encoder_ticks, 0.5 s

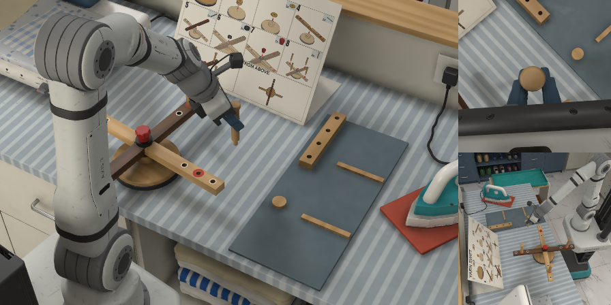R joints -14 3 130 -43 32 80, 499 31 177, 43 -26 -87, -51 -86 0, 17. Torso joints 510. Camera -427 -718 1261, 55 45 -70, 62 -78 -2
1884,2085,3532,1561,2407,2953,17,510

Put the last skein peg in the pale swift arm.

1756,2022,3653,1506,2473,3210,0,510
